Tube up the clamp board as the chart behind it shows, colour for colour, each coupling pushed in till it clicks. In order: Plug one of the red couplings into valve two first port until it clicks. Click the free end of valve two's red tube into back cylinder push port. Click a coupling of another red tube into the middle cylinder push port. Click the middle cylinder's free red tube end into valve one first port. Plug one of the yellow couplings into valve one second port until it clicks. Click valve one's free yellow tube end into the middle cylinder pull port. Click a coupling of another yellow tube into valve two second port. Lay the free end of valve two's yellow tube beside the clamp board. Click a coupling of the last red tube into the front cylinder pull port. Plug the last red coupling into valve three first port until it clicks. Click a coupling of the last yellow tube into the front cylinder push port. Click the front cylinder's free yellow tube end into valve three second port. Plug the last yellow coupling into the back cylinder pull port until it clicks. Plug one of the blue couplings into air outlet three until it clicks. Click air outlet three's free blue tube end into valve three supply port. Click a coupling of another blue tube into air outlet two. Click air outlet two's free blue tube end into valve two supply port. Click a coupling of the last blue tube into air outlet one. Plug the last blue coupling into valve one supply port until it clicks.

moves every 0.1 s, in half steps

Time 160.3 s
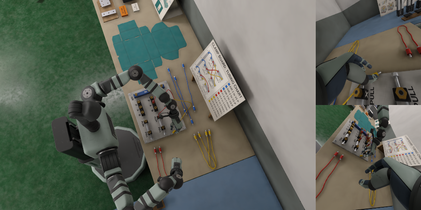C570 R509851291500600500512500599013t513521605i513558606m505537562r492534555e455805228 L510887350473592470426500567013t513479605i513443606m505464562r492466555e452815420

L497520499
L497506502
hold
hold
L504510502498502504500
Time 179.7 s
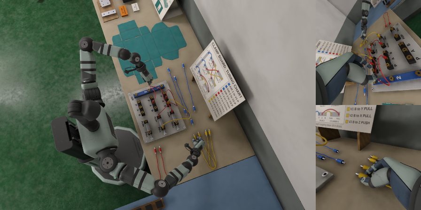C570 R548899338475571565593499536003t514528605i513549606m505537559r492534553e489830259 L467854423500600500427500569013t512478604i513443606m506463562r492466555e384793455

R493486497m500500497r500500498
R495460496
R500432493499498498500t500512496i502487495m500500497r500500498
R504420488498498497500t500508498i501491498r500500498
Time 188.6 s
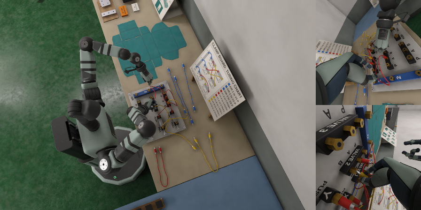C570 R482880391571571503497499600003t513528605i513549606m505537555r492535549e473793330 L467854423500600500427500569013t512478604i513443606m506463562r492466555e384792455

R489498498
R489500498
R492502498
R494502499t502509497i502490497
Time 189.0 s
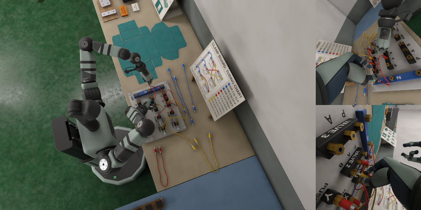C570 R480880392571571503497499600003t511528605i513550606m505537555r492535549e472793331 L467854423500600500427500569013t512478604i513443606m506463562r492466555e384792455

Rt503510497i502489497m500500499r500501499
Rt504511496i502488496
Rt504512496i502487495m500501498r500501498
Rt504513496i502486495
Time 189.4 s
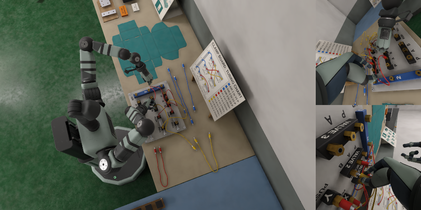C570 R480880392571571503497499600002t512528604i513549606m505537554r492536548e472793331 L467854423500600500427500569013t512478604i513443606m506463562r492466555e384792455

Rt504515495
Rm500500499
hold
hold
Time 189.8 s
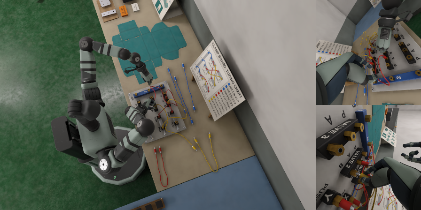C570 R480880392571571503497499600002t512529604i513549606m505538553r492536547e472793331 L467854423500600500427500569013t512478604i513443606m506463562r492466555e384792455

R499498498
R501494497
R504494499
R510496501t503510497i502490497
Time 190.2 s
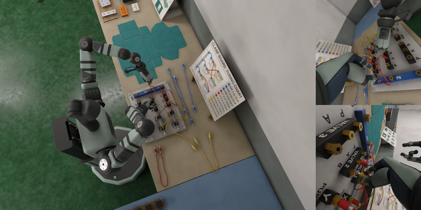C570 R481879392571571503497499600002t514529604i513549606m505538553r492536547e472792330 L467854423500600500427500569013t512478604i513443606m506463562r492466555e384792455

Rt501507498i501493498
Rm500500501r500499501
Rt500507498m500499502
Rr500499502
R499498496
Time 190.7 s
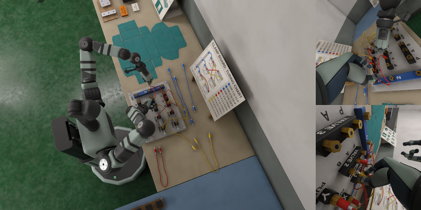C570 R482879392571571503497499600002t514528604i513549606m505537554r492535548e472792330 L467854423500600500427500569013t512478604i513443606m506463562r492466555e384792455

R503498491
R507498488
R503498491
hold
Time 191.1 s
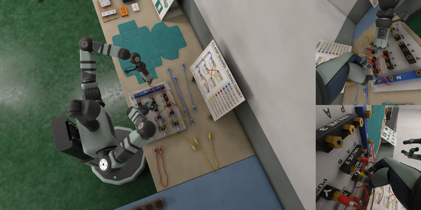C570 R483879391571571502497499600002t514528604i513549606m505537555r492535549e473792328 L467854423500600500427500569013t512478604i513443606m506463562r492466555e384792455

hold
hold
R497500499
R497502499
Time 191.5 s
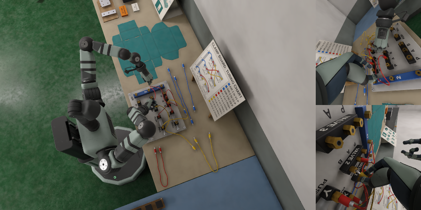C570 R482879391571571503497499600002t514528604i513549606m505537555r492535549e473792329 L467854423500600500427500569013t512478604i513443606m506463562r492466555e384792455

R496504498e506510501
R496504498
R499502498
hold
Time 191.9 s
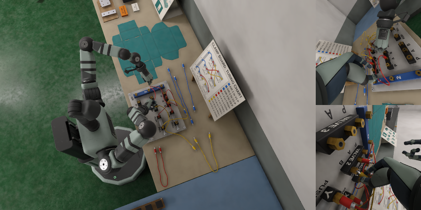C570 R482880391571571502497499600002t514528604i513549606m505537555r492535549e474793329 L467854423500600500427500569013t512478604i513443606m506463562r492466555e384793455

hold
R498500497
hold
R496500498t499507498i501492497m500500501
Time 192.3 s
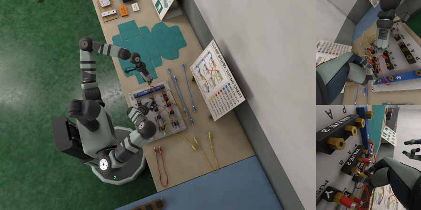C570 R482880391571571502497499600002t514528604i513549606m505537555r492535549e474793329 L467854423500600500427500569013t512478604i513443606m506463562r492466555e384793455

hold
R494498499
R492498498
R490498499
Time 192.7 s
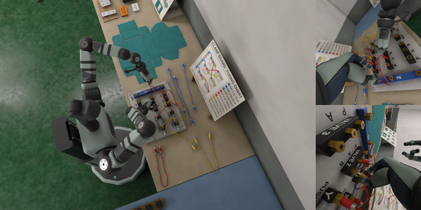C570 R481880391571571503497499600002t513528604i513549606m505537556r492535549e473793330 L467854423500600500427500569013t512478604i513443606m506463562r492466555e384793455

R492500498
R493500500
R494500499
Rt500502499i501495499
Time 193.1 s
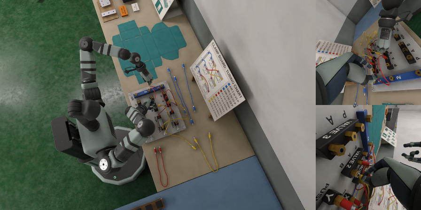C570 R480881391571571502497499600000t513533603i514543604m505537556r492535549e472793331 L467854423500600500427500569013t512478604i513443606m506463562r492466555e384793455

Rt500503499i501495498m500500499
Rt500499501i500501501m500500507r500499506
Rt500501501i500500501
hold
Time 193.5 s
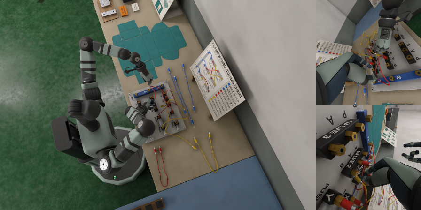C570 R480880391571571503497499600000t513532604i514544605m505536560r492534553e472793331 L467854423500600500427500569013t512478604i513443606m506463562r492466555e384793455

Rt500503501i500498500r500500502
Rt500504500
Rt500502499i500497499
Rt500507497i501492497m500500499r500500499
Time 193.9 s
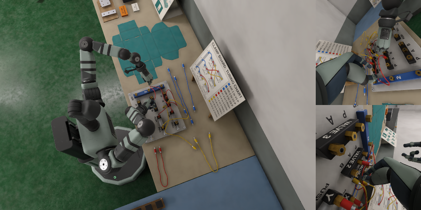C570 R480880391571571503497499600000t513533605i514543605m505537562r492534555e472793331 L467854423500600500427500569013t512478604i513443606m506463562r492466555e384793455

Rt500505498i501494498m500500497r500500498
hold
Rm500500497r500500498
Rm500500497r500500498
